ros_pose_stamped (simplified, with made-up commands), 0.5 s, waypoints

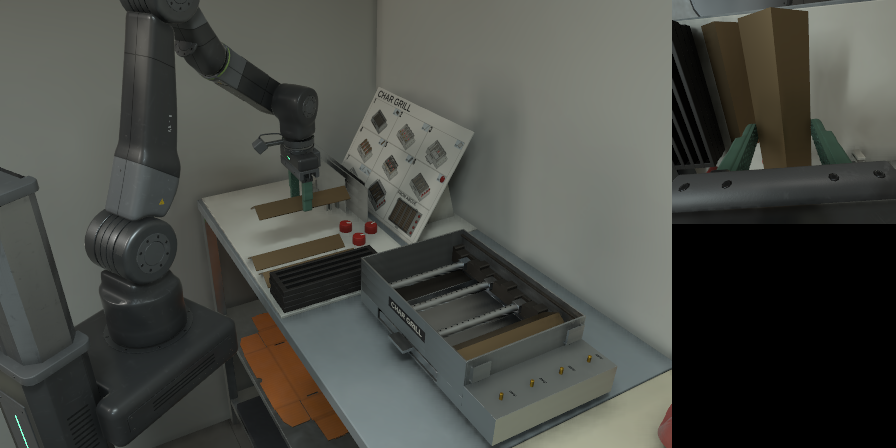R 470 -66 996, 0 1 -100, 50 86 1, 60. Base. Camera -492 -814 1603, 72 49 -48, 55 -83 -2
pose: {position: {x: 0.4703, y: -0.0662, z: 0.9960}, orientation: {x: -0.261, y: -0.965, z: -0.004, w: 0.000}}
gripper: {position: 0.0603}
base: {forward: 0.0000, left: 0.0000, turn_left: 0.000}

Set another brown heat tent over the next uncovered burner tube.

pose: {position: {x: 0.4224, y: -0.2661, z: 1.0054}, orientation: {x: -0.261, y: -0.965, z: 0.000, w: 0.001}}
gripper: {position: 0.0503}
